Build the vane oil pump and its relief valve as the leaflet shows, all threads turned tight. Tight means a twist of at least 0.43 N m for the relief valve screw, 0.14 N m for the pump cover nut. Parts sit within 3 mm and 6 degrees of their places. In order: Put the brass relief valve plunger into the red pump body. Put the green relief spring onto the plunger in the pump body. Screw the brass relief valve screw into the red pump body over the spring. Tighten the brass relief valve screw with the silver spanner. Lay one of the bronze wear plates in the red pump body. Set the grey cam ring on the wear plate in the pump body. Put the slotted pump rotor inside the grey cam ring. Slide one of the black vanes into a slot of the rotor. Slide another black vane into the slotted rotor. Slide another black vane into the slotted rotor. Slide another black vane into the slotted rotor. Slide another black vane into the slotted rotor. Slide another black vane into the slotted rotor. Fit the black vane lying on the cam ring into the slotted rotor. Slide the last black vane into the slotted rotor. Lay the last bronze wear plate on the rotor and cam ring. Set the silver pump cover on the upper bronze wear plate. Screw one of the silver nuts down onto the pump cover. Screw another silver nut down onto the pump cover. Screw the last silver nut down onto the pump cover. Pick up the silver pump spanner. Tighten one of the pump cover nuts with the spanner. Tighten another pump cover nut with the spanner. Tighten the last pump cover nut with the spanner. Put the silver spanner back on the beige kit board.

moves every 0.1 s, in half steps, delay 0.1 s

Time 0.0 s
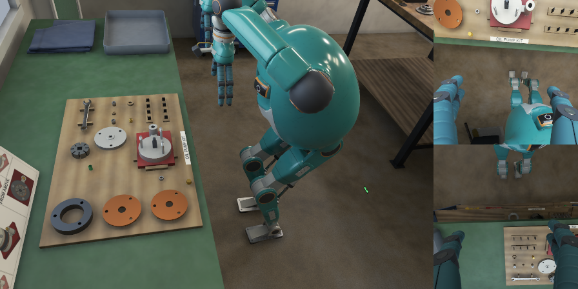C545 R502640529500600499520499402126t500425646i512574647m488574647e503600602 L514642454501600500480500598126t500575645i512426647m488426647e560607401

hold
R500494500e490506497 L502494501e494504499
R502480501e477512492 L502480501e484506496
R503464499499500502500e473506487 L502464501499500502500e480498495
R503450499e479494484 L502450501e480488498
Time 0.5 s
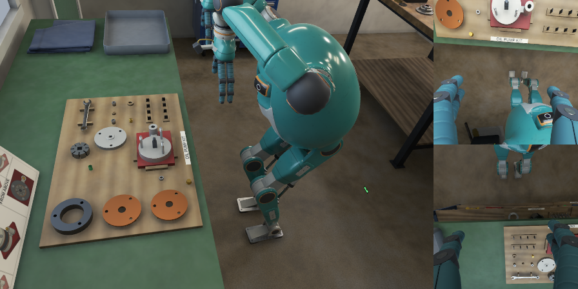C545 R503635529499600499520499402126t500425646i512574647m488574647e499601600 L514637454500600500479500598126t500575645i512426647m488426647e558607401

R504446500499500502500e487486483 L503446502501500503500e483482502
R503452502e493480487 L503452499e489478503
R502458501501500503500e499474493 L503458499e495472504
R500458500e502472492 L502458501e497468505
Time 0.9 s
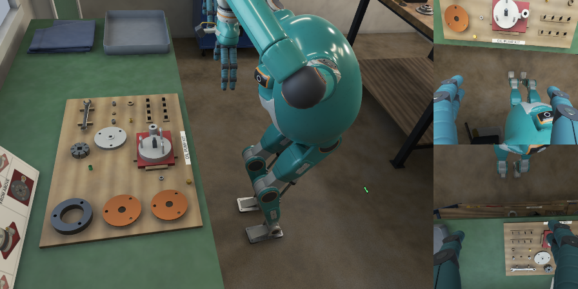C545 R503624529498600499520499402126t500425646i512574647m488574647e498597597 L515626454499600500480500598126t500575645i512426647m488426647e555602401

R501456498e506470494 L502456501e501466507
R501460498e509472496 L500460500e502468508
R500470500e507482495 L500472500e501476507
R497474501501500498500e507486495 L498474499e502478508
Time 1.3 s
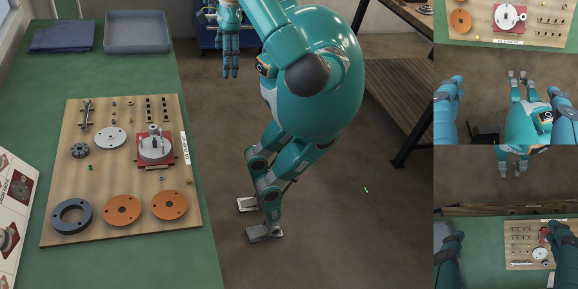C545 R504616529498600499520499402126t500425646i512574647m488574647e499591596 L515618454499600500479500598126t500575645i512426647m488426647e555596403

R494482499499500497500e509492496 L494480499501500498500e508476509
R492500498500500496500e505506496 L489500499500500496500e508484507
R494506499 L493508501e503496504
Le498504499
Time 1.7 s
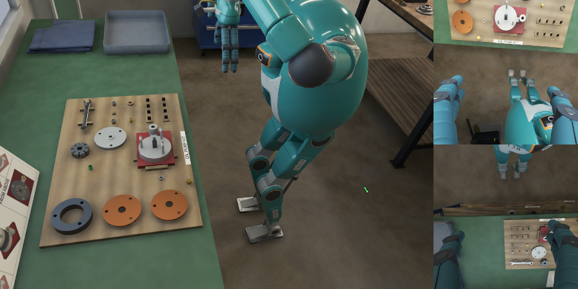C545 R502614529500600499520499402126t500425646i512574647m488574647e501591595 L514616454501600500480500598126t500575645i512426647m488426647e557592404

hold
hold
L532510477e542500475
L560528451e577508454
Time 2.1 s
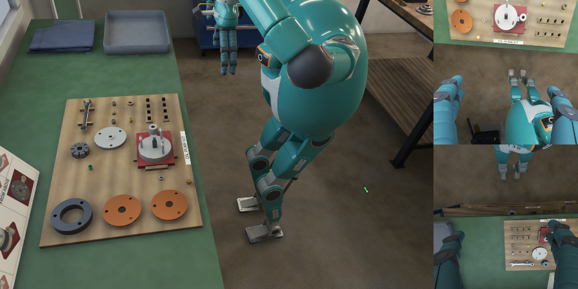C545 R502614529500600499520499402126t500425646i512574647m488574647e500591595 L516618452501600500480500598126t500575645i512426647m488426647e559593402

L573536440e596512448
L573540440
R500496500 L572536442
L571534444
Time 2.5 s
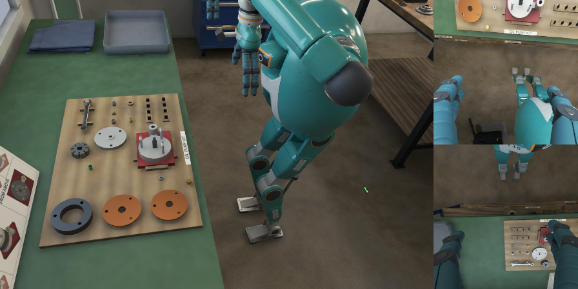C545 R502614529500600499520499402126t500425646i512574647m488574647e500591595 L531626440500600500480500598126t500575645i512426647m488426647e581596392

L574536443500500500500
L572536442
L570538441
L571538444
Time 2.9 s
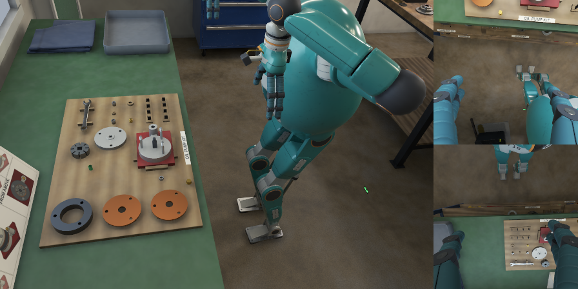C545 R502614529500600499520499402126t500425646i512574647m488574647e500591595 L547635427500600501479499598126t500575645i512426647m488426647e609596391

L571536444497500501500
L567534446
L543522465e569502525
L514506487500500500500
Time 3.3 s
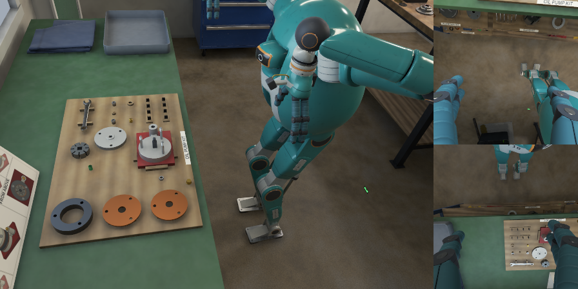C545 R502614529500600499520499402126t500425646i512574647m488574647e500591595 L560641417499600500479500598126t500575645i512426647m488426647e631595399

hold
hold
hold
hold
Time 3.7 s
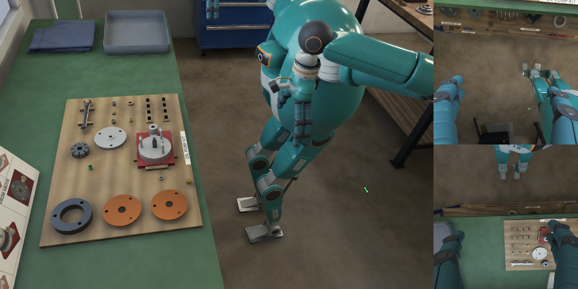C545 R502614529500600499520499402126t500425646i512574647m488574647e500591595 L560641417500600500480500598126t500575645i512426647m488426647e631595398

hold
L500498500
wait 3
B503502502
B510507508
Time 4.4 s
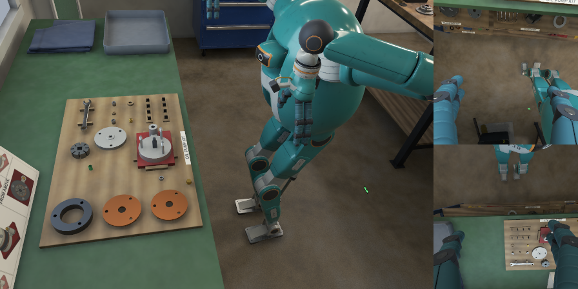C545 R502614529500600499520499402126t500425646i512574647m488574647e500591595 L560641417500600500480500598126t500575645i512426647m488426647e631595398

B520514516
B531522524
B539528530
B545533535
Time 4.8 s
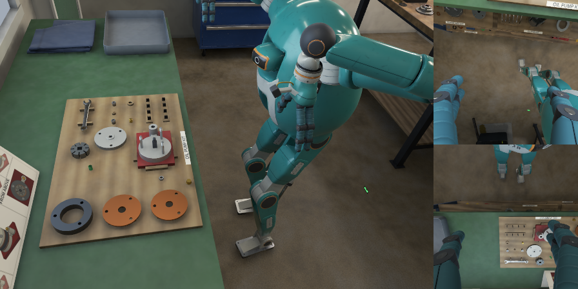C545 R494614516500600499525499403126t500425646i512574647m488574647e486591578 L558641407499600500474500597126t500575645i512426647m488426647e629595390

B548535538
B549535539
B546533537
B541530532
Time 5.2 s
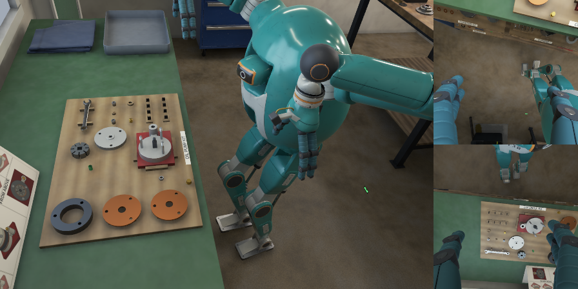C545 R479614485500600499536499407126t500425646i512574647m488574647e464591546 L555641384500600500464500593126t500575645i512426647m488426647e628595376

B534525527
B525518520
B515510512
hold
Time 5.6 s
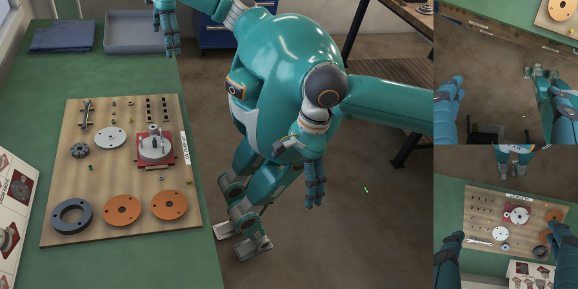C545 R472614463500600499543499410126t500425646i512574647m488574647e454591527 L554641368500600500457500590126t500575645i512426647m488426647e628595367

hold
hold
hold
hold
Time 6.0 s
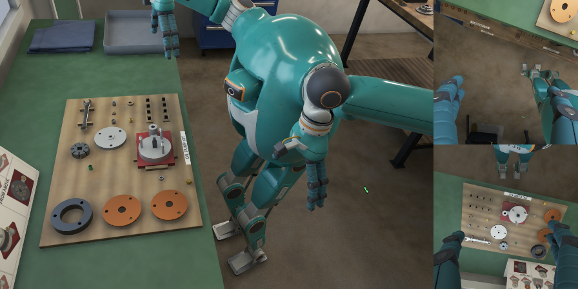C545 R472614464500600499543499410126t500425646i512574647m488574647e454591527 L555641369499600500457500590126t500575645i512426647m488426647e628595368

hold
hold
hold
hold
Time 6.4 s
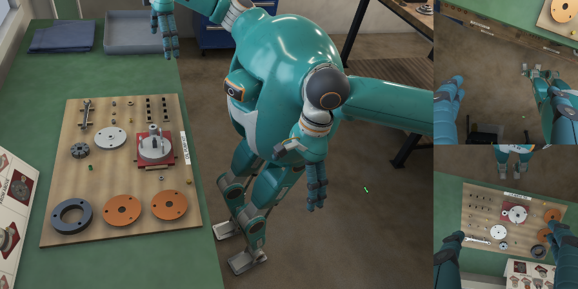C545 R472614463500600499543499410126t500425646i512574647m488574647e454591527 L554641369500600500457500590126t500575645i512426647m488426647e628595367

hold
E494505
E474522
E444547
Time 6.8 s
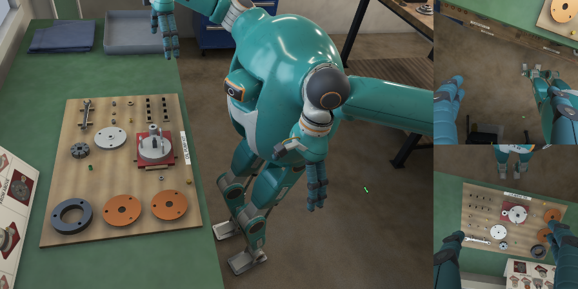C545 R471614463500600499543499410126t500425646i512574647m488574647e454591527 L554641368500600500457500590126t500575645i512426647m488426647e628595367

E417569
E406577
E418567
E447543
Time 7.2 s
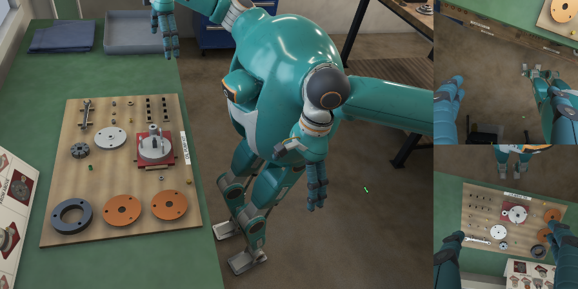C545 R472614463500600499543499410126t500425646i512574647m488574647e454591527 L554641368500600500457500590126t500575645i512426647m488426647e628595367

hold
hold
hold
hold
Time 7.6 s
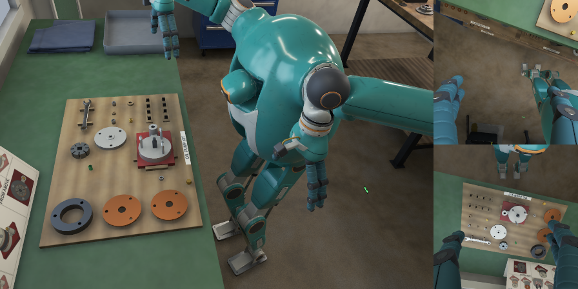C545 R472614463500600499543499410126t500425646i512574647m488574647e454591527 L554641368500600500457500590126t500575645i512426647m488426647e628595367

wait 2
R500502500
R495518496499506502500
R484556491500516508500
R477598487499524516500
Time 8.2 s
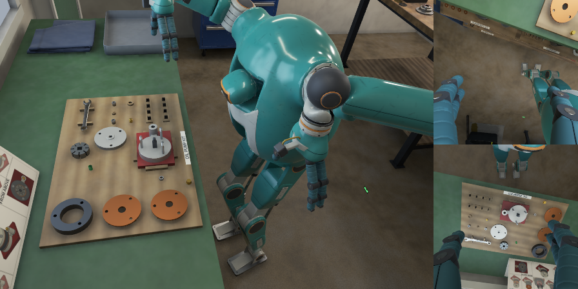C545 R470619462497600499538500407126t500425646i512574647m488574647e453593528 L554641368500600500457500590126t500575645i512426647m488426647e628595367

R477626487496528520500
R484628491494526519500
R492606498494520513500
R498566499494512507500
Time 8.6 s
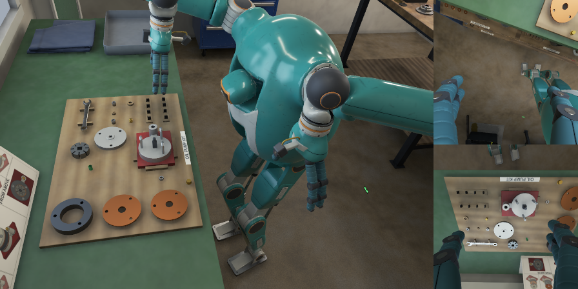C545 R466645461484599498521501402126t500425646i512574647m488574647e450604529 L554641368500600500457500590126t500575645i512426647m488426647e628595367

R500528500
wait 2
Rt500502499i500498499m500498499
Rt500503500i500491502m500491502
Rt500521506i500479505m500478505
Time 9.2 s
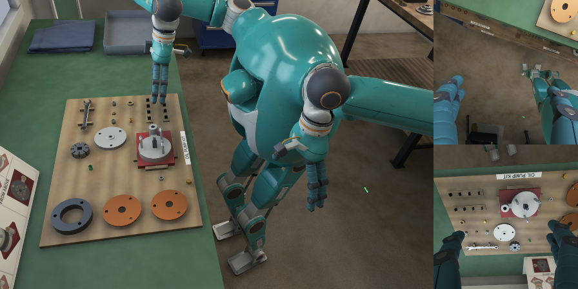C545 R466648460483599497518500402126t500426645i512572647m488572647e449606530 L554641368500600500457500590126t500575645i512426647m488426647e628595367

Rt500528507i500478505m500478505
Rt500528506i500480503m500478503
Rt500522503i500487501m500478502
Rt500515500i500490499m500478500
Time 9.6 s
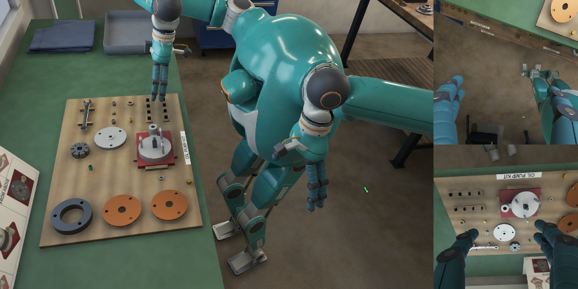C545 R466648460483599497518500402078t500453652i512549651m488548651e449606530 L554641368500600500457500590126t500575645i512426647m488426647e628595367

Rt500511499i500492499m500479499
Rt500509498i500493498m500485497
Rt500510497i500493498m500489497
Rt500511496i500493498m500492497
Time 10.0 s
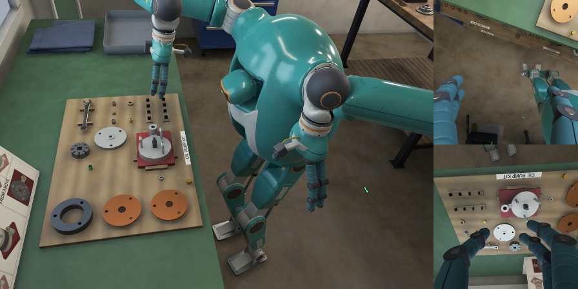C545 R466648460483599497519500402048t500467651i512540650m488526650e449606530 L554641368500600500457500590126t500575645i512426647m488426647e628595367

Rt500511495i500494497m500494497
R497504503500498500500t500509496i500495498m500496498
R482528513501490498500e501496532
R466556525502482494500e499510554
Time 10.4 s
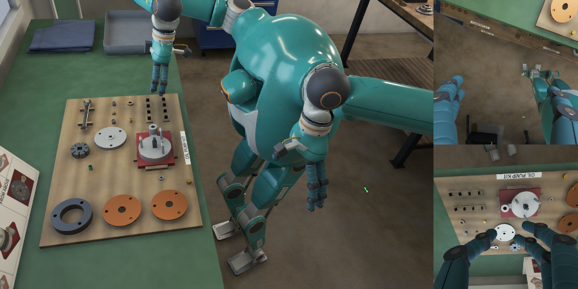C545 R466649461484599496520500402028t500480646i512532647m488519647e449606533 L554641368500600500457500590126t500575645i512426647m488426647e628595367

R457568533500476492500
R455570535500476492500
R455568535500476492500
R457568533502476492500
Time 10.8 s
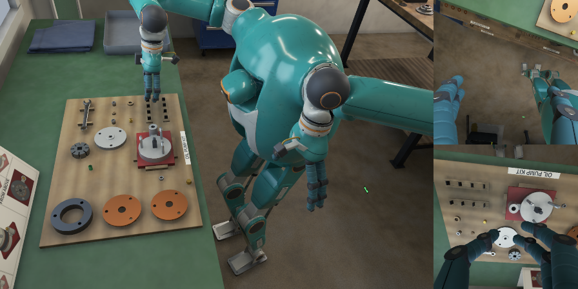C545 R456664468490599495536499407027t500481646i512532647m488519647e449614545 L554641369500600500457500590126t500575645i512426647m488426647e628595367

R456568531502476494500
R456568531502476494500
R455570533502476492500
R455568533504476493500
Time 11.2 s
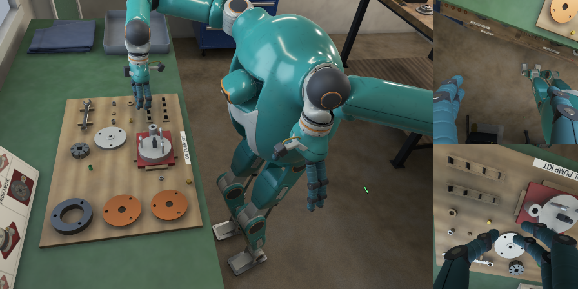C545 R447678475496600495552498415027t500481646i512532647m488519647e450622553 L554641368500600500457500590126t500575645i512426647m488426647e628595367

R455568533504474493500
R460564530502476494500
R475540520501486496500
R490514505
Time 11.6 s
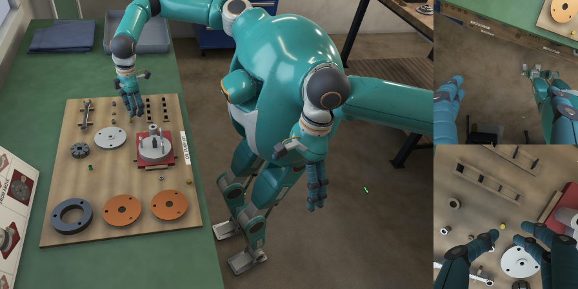C545 R438692482502600497566497425027t500481646i512532647m488519647e451628556 L554641368500600500457500590126t500575645i512426647m488426647e628595367

hold
hold
hold
hold
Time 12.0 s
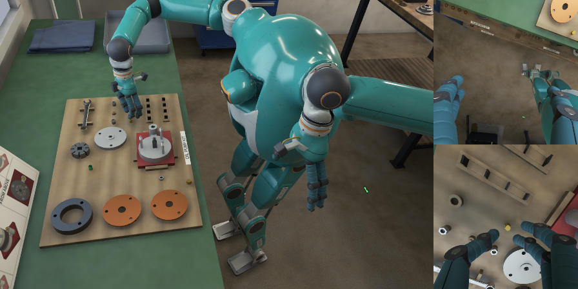C545 R438693482502600498566497425027t500481646i512532647m488519647e451628556 L554641368500600500457500590126t500575645i512426647m488426647e628595367

R502518499499500502500
R505536497
R505540497
R501532498
